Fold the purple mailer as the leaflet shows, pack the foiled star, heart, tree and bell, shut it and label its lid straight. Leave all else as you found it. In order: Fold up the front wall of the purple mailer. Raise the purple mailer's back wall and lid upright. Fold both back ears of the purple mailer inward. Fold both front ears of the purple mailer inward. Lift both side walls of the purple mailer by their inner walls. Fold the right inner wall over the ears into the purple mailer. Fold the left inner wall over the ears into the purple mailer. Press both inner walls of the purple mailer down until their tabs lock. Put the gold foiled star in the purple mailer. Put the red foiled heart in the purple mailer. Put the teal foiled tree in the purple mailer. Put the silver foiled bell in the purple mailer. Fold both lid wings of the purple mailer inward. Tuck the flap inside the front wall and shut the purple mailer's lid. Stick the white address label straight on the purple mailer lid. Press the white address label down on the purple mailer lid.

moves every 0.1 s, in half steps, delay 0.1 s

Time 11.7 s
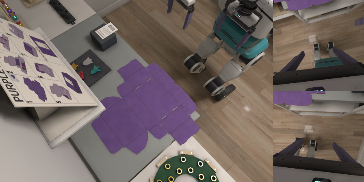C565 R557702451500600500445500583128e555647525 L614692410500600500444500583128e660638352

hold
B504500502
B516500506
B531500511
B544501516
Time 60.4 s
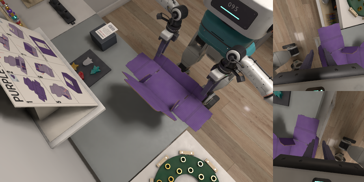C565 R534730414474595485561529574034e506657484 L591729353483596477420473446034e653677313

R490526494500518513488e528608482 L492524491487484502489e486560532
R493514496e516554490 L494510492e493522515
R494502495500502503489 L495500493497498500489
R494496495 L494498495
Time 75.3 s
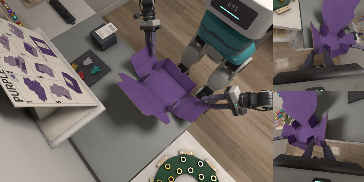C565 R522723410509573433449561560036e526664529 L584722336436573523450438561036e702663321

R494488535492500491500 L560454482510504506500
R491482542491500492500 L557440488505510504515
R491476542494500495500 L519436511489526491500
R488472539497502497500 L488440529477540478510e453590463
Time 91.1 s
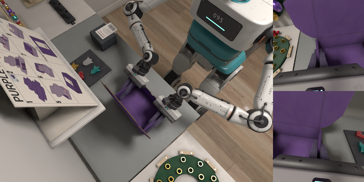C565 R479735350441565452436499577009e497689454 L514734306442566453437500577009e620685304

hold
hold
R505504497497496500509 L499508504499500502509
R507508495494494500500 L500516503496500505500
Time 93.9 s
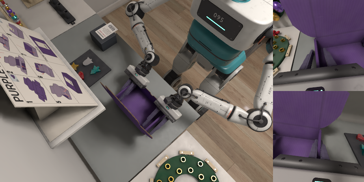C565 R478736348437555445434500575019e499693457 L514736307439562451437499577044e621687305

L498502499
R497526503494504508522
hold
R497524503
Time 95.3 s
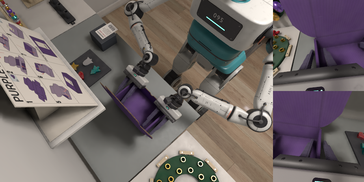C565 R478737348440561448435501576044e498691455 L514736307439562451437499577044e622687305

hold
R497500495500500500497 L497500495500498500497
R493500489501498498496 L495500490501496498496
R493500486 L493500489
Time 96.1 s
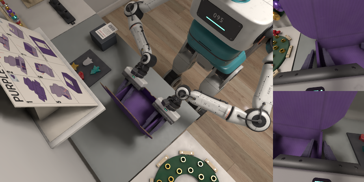C565 R477736345442563448434500575040e498690453 L513736304441563450435499576037e620687305

R502500501500500500497 L499502502500500500497
L500502500
R500500500500500500497 L500500500500500500497
hold
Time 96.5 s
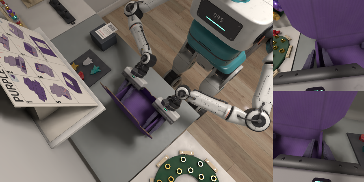C565 R477736345442563448433500574034e498690454 L513737304441563450435499576031e620687305

R499500502500500500497 L500500500500500500497
hold
R500502500500500500497 L500500500500500500497
hold
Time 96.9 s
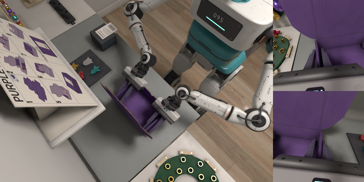C565 R477736346442563448433500574028e498690454 L513736304441563450435499576025e620687305

R500500500500500500497 L500500500500500500497
R500500500
R500500500500500500497 L500500500500500500497
hold
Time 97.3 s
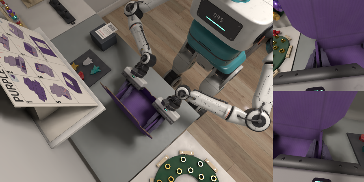C565 R477736346442563448433500574022e498690454 L513736304441563450435499576019e620687305

R500500500500500500497 L500500500500500500497
hold
R501500498500500500497 L500500500500500500497
hold
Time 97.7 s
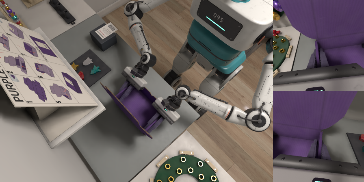C565 R477736346442563448433500574016e498690454 L513736304441563450435499576013e620687305

R503500497498500499497 L497500503500500500497
hold
R503500497500498500497 L498500506
hold
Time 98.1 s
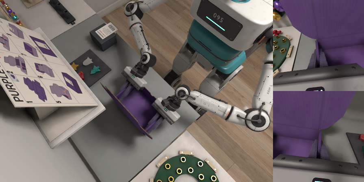C565 R476736346442563448434501575011e498690454 L513736304442563449434500575009e620687305

R505500497
R505500497497498500500 L496502505495502506500
L496504505490502512500
R505502497497498500500 L496512505491502513500
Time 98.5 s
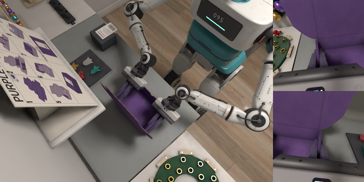C565 R476736346441562448434500575009e498690454 L513736304441562448434500575009e620687305

L499520507492504512500
L500526506494502508500
L500530506495502506500
L500532506495502509500
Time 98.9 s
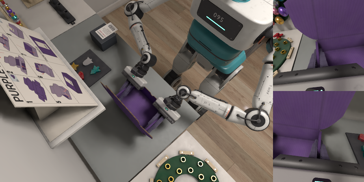C565 R476736346441562448434500575009e498690454 L512735303437556445434500575009e621689306

L502532507
L503532505494502508500
L503532505494502508513
hold
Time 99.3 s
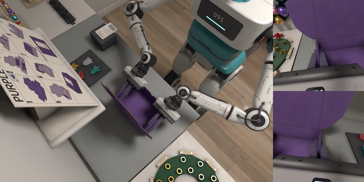C565 R476736347441562448434500575009e498690454 L512736303437555445434500575009e621689306

hold
hold
hold
hold
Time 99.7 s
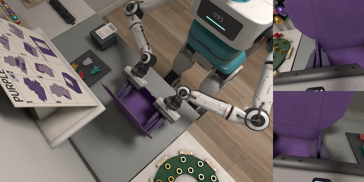C565 R476736346441562448434500575009e498690454 L512736304437556446435499576022e621690306

L504528501491498508522
R504504493493498505500
R504506493489498509500 L506526500492498506500
R504514493489498509500 L504518498497498500500
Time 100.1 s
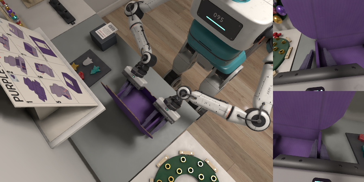C565 R476736346440560447434500575009e498691454 L512736304436556447435498576044e622689306

R505520494491498508500 L504506498500498494500
R505524497491498508500 L503498497501498496500
R505528497 L500496497501498496500
R503530500494500508500
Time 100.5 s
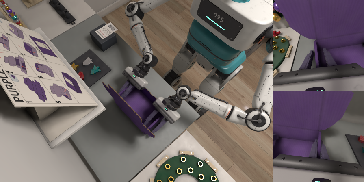C565 R476736345438556444433500574010e499692455 L513737305440561449435499576044e621688305

R503530503492502509500
hold
R503530503491502508513
hold
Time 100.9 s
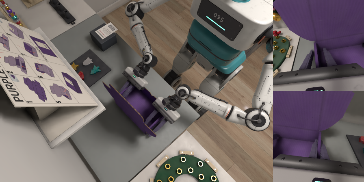C565 R476736345439556444432500574009e499692455 L513736304440562449435500576044e620688306

hold
hold
hold
hold
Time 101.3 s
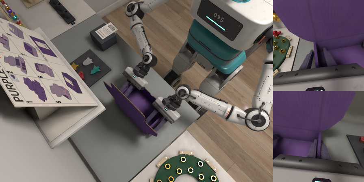C565 R477736345439556443432501573023e499692456 L513736304440562449435500576044e620688306

R499528504492504509522
hold
hold
hold
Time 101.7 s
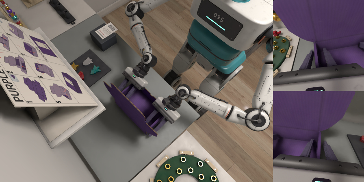C565 R477736345440556443432502573044e499692456 L513736304440562449435500576044e620688306

R500526506
R500518506499504504500
R500508506504504498500
R499500502504502498500
R499496502503502500500e495490493
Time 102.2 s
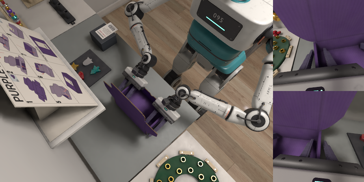C565 R477737346442561446433501574044e499692455 L513736304440562449435500576044e620688306

hold
R498500499500500500500
hold
hold
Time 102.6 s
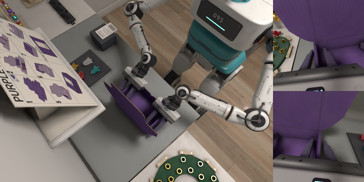C565 R477737345442562447433501574044e498690454 L513736304440562449435500576044e620688306

R518452513505498494500 L515466513507498495500e498476487
R531408529513496488503 L533428526512496489500e496458480
R521398547514498483500 L541410529512498486500e496454480
R501416561513504482507 L542416525510504485500e504454480
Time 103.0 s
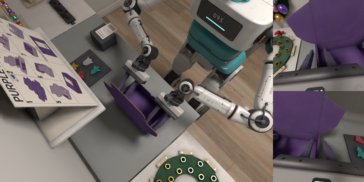C565 R481724350447568449432501573044e495685455 L517726308444567451433499575044e620684303

R470440582513514482500 L542426507507522485500
R442462595511522483512 L544438488505542488503
R419482589509526484500 L545448478503552490500
R404496576509526484505 L542450478502556491500
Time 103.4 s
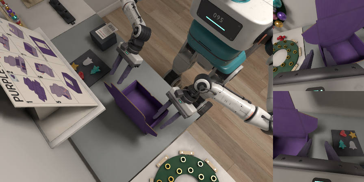C565 R472712367451578461441503581056e491675464 L527711308442575466451501587044e629673297

R393508564509526484500 L538454477502556491500
R390514556509526484505e495480509 L532456472502556491500
R389514553509526484500 L511458465501556490500
R388514552509526487505 L491462461501556490500
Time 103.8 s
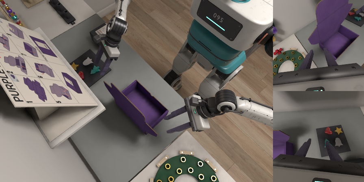C565 R449714381455586476459504591066e490671471 L535701302439579493491502600047e647664294

R389516550509526487500 L475466458503558490500
R392516550507524485505 L470468456502556491503
R399514545506522487500 L471472457501552493500
R407512541506522490500 L474474460501548493500
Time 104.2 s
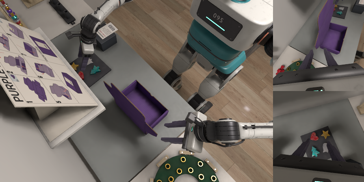C565 R425717392463592489477503597076e489668465 L529693292447583519532499595047e638660293

R432508531505516494500 L481482470500534494500
R467504514 L490492487498514499500
L500500494497502500500
hold
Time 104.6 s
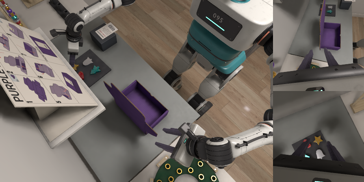C565 R414719398467594494486501599076e489665455 L526689288454584530551497586050e623656295

L500502497
hold
hold
hold
hold
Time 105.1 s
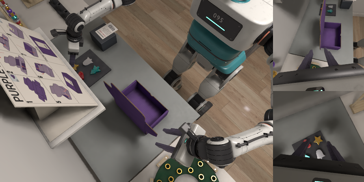C565 R414719398466594494486501599076e489665455 L526690288454584529551498586050e623656295

hold
hold
L501500498
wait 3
R497532497
R491562495500502500497
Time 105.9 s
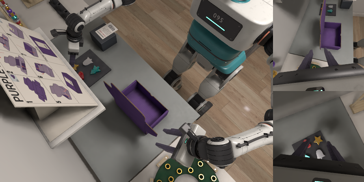C565 R414719398466594494486501599076e489665455 L526690287454584529551498586050e623656295

R490570494
R491560492500500500500
R493550496 L500500500
R493542499500500500497
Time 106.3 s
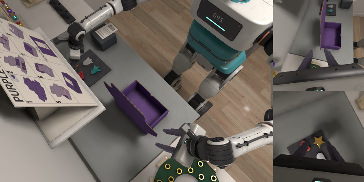C565 R412732396466594495486501599073e490670450 L526690287454584529551498586050e623656295

R497524500
R498508499
hold
R500500500500500500497
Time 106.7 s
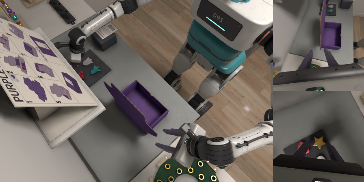C565 R411738396467594495486501599070e491672448 L526690287454584529551498586050e623656295

hold
R500500500500500500497
hold
R500500500500500500497
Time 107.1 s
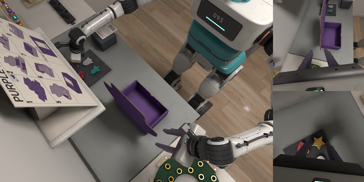C565 R411738396467594495486501599064e491672448 L526690287454584529551498586050e623656295

hold
R500500500500500500497
hold
R499500502500500500497
